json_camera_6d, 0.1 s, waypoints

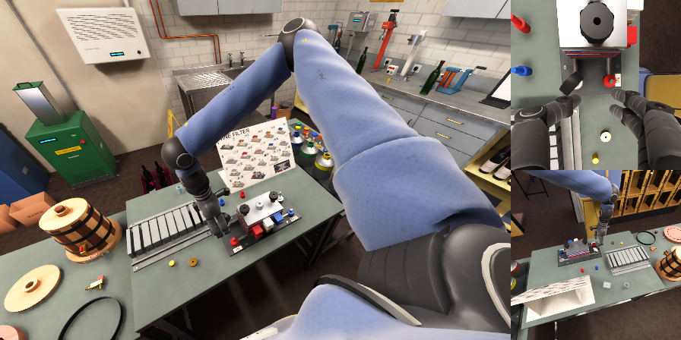R -139 212 739, 19 73 66, 41 55 -73, 50, tips 0 -37 177, 15 35 178, -15 35 178. Base. Camera 776, 0 -74 -67
{"arm": {"position": [-0.139, 0.212, 0.739], "rotation": [0.894, -0.405, 0.193, 0.406, 0.549, -0.731], "gripper": 0.050, "thumb": [0.000, -0.037, 0.177], "index": [0.015, 0.035, 0.178], "middle": [-0.015, 0.035, 0.178]}, "base": [0.000, 0.000, 0.000]}

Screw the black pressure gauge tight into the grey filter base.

{"arm": {"position": [-0.139, 0.201, 0.730], "rotation": [0.899, -0.400, 0.179, 0.393, 0.556, -0.732], "gripper": 0.048, "thumb": [0.000, -0.035, 0.177], "index": [0.015, 0.033, 0.178], "middle": [-0.015, 0.032, 0.178]}, "base": [0.000, 0.000, 0.000]}
